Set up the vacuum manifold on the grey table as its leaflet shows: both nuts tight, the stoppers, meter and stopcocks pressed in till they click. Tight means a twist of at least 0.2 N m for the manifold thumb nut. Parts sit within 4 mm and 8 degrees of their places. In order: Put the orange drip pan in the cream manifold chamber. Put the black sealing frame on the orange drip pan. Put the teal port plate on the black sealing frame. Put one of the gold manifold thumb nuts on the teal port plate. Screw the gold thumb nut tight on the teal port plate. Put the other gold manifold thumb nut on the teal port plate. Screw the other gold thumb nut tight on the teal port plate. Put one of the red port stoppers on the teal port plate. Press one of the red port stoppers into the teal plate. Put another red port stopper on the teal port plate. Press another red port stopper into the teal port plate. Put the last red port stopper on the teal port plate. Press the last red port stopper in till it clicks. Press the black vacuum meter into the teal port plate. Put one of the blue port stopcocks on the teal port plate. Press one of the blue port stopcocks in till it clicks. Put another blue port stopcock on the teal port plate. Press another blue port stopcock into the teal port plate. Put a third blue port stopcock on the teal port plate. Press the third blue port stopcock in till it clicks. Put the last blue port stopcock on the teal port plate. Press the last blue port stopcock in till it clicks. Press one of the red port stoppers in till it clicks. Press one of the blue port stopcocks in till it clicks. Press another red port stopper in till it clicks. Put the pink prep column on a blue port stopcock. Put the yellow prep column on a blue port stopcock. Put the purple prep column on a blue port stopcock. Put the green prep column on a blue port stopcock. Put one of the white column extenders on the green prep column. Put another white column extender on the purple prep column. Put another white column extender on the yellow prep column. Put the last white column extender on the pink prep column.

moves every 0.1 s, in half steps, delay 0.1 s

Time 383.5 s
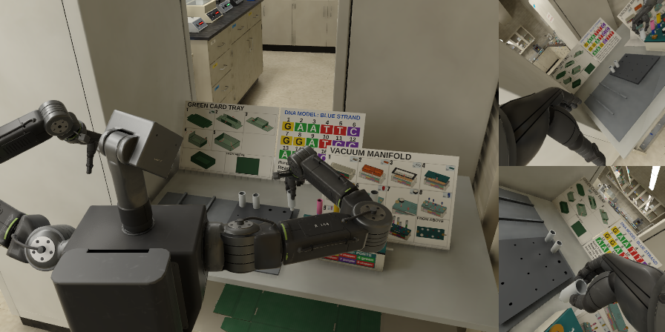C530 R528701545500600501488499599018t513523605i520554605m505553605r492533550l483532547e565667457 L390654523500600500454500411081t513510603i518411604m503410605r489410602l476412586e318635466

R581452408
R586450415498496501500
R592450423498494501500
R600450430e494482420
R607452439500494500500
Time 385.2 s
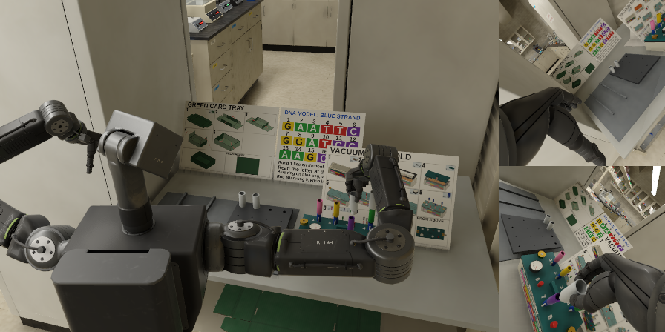C530 R569685516500600500480500598018t513523605i520554605m505553605r492533550l483532547e566656421 L390654523500600500454500411081t513510603i518411604m503410605r489410602l476412586e318634466

hold
hold
hold
R500506500501500504500
R501512502503500508500
R501516502503500508500
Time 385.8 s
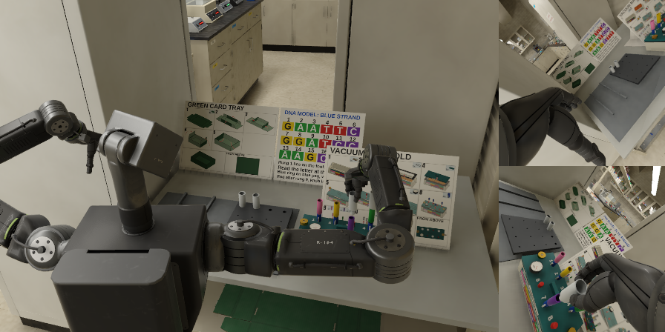C530 R569685516499600500480499598018t513523605i520554605m505553605r492533550l483532547e566656422 L390654523500600500454500411081t513510603i518411604m503410605r489410602l476412586e318634466

R500512500
R499510498
R499508498
R499508498
R499506498
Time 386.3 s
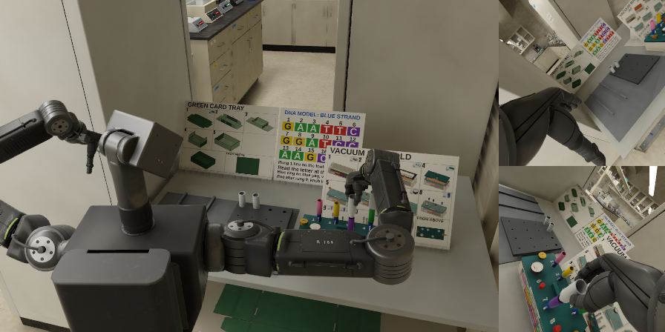C530 R569688517496600502480498598018t513523605i520554605m505553605r492533550l483532547e566656421 L390654523500600500454500411081t513510603i518411604m503410605r489410602l476412586e318634466

R499506498
R499506498
hold
hold
hold
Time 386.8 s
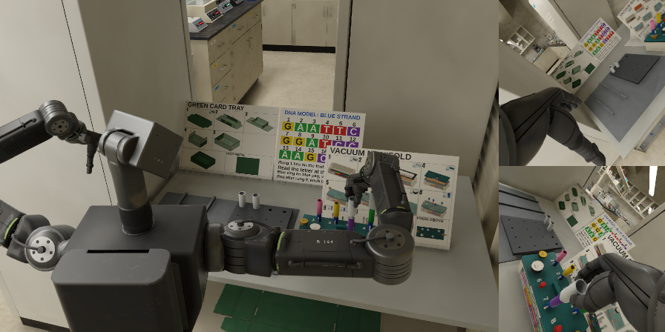C530 R569690517496600502480497598018t513523605i520554605m505553605r492533550l483532547e566656421 L390654523500600500454500411081t513510603i518411604m503410605r489410602l476412586e318634466

R498502497
R498506497
R498510497
R499510498
R499506498
hold
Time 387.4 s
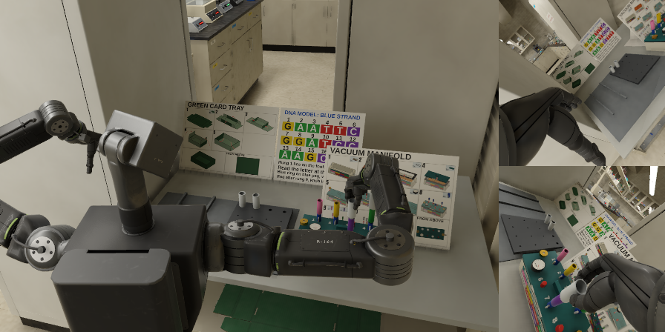C530 R569692517496600502480498598018t513523605i520554605m505553605r492533550l483532547e566656421 L390654523500600500454500411081t513510603i518411604m503410605r489410602l476412586e318634466

hold
hold
R498500497t500504499i500498499m500498499l500500501
R499502498t500501500i500499500m500499500l500500501
R499500498t500499500i500501500m500501500l501500500
R499496498t500498500i500502500m500502500l500500499
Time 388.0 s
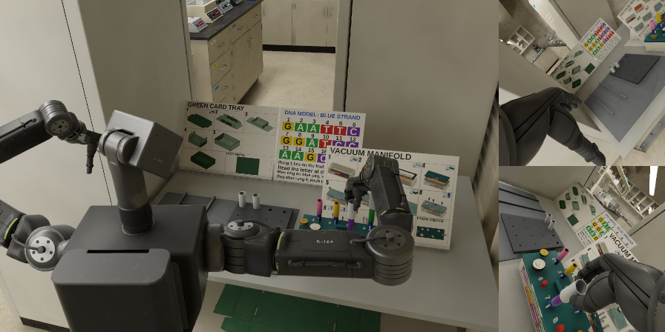C530 R569692517496600502480498598019t512522605i521554605m505553605r492533550l483531548e566656421 L390654523500600500454500411081t513510603i518411604m503410605r489410602l476412586e318634466

Rt500498500i500503500m500503500
R499492498t500497500i500503500m500503500
R497472500t500493500i500509500m500509500r500500502l500500501
R491452504t500493500i499509500m500510500
R466452528500498500500r500501504
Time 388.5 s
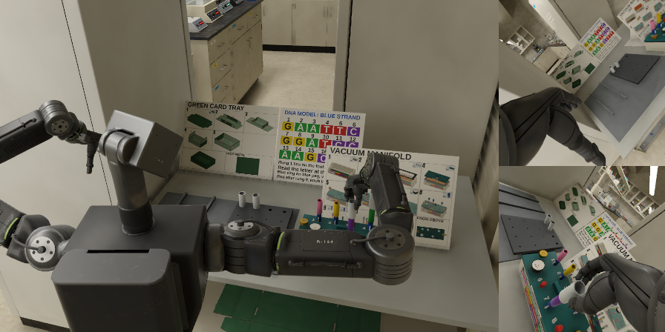C530 R569690517496600502480498598032t512516605i521562606m505561605r492533550l482531547e566656421 L390654523500600500454500411081t513510603i518411604m503410605r489410602l476412586e318634466

R440468554500494500500r500500503l500500501
R418492575500492500500r499500503
R411510582500492500500l500501501
R410522583502492499500r500500502
R410528581502492499500l500501501
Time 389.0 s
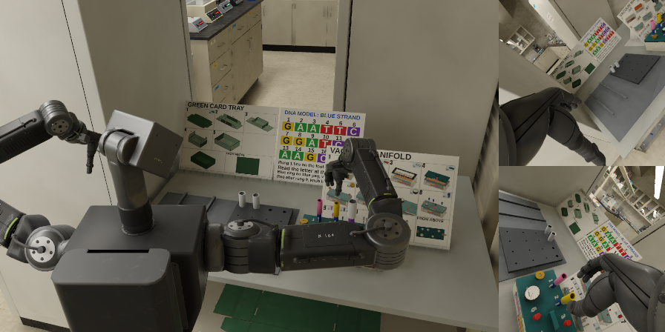C530 R554686531496600501475498597041t512513605i520566606m505566605r491534554l482532549e567658434 L390654524500600500454500411081t513510603i518411604m503410605r489410602l476412586e318634466

R410532581500492497500
R410534581500492497500e488524598
R410536581502492499500l500500501e481518596
R412536579502492499500e474520593
R412536579502492499500
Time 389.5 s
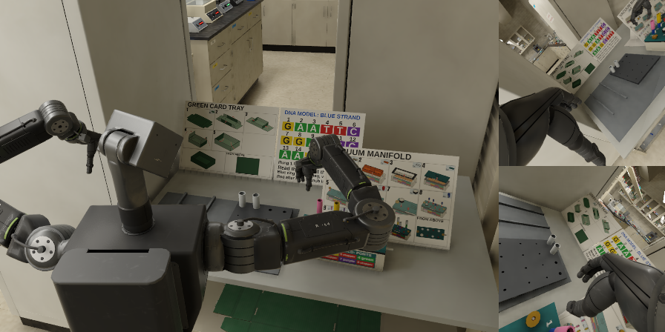C530 R535694550497600500469499595041t512512605i520566606m505566605r492534555l482532550e565664455 L390654524500600500454500411081t513510603i518411604m503410605r489410602l476412586e318634466

R412538579502492499500
R413540581502494499500
R415542580502494499500
R416544579500494497500
R417548576500492497500
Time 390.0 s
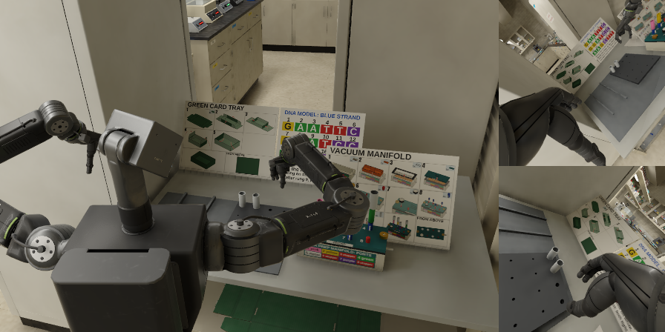C530 R517702566498600500464499593041t512512605i520566606m505566605r492534555l482532550e556669477 L390654524500600500454500411081t513510603i518411604m503410605r489410602l476412586e318634466

R418554575503492498500
R423560571503494498500
R441568555502496499500e437524556
R462568536
R483548517502498499500
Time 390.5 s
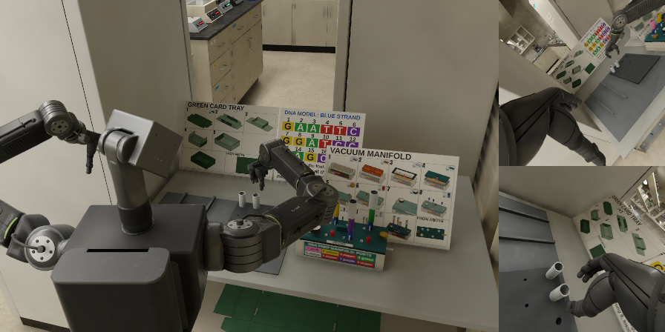C530 R499716584500600499459501591041t512512605i520566606m505566605r492534555l482532550e541675494 L390654524500600500454500411081t513510603i518411604m503410605r489410602l476412586e318634466

R495524504
R502506499
hold
hold
hold
hold
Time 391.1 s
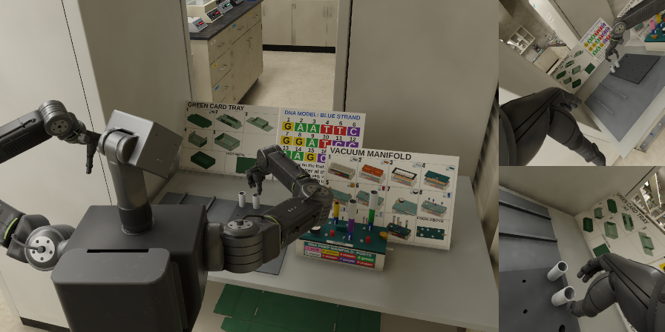C530 R497721585500600500458500591041t512512605i520566606m505566605r492534555l482532550e538677496 L390654523500600500454500411081t513510603i518411604m503410605r489410602l476412586e318635466

hold
R503498498
hold
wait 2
R498520494t500503500i500497500m500497500
R495540494t500505500i500495500m500495500
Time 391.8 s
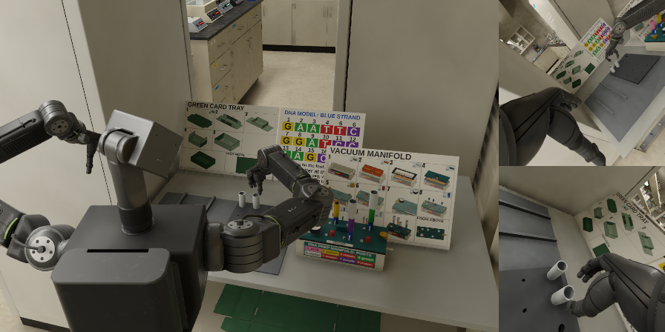C530 R498721585500600500458500591041t512513605i520566606m505566605r492534555l482532550e538677496 L390654523500600500454500411081t513510603i518411604m503410605r489410602l476412586e318635466

R495548494t500505500i500495500m500495500
R498540497t500505500i500494500m500495500
R500524497t500505500i500494500m500495500
Rt500505500i500494500m500495500
Rt500505500i500494500m500495500
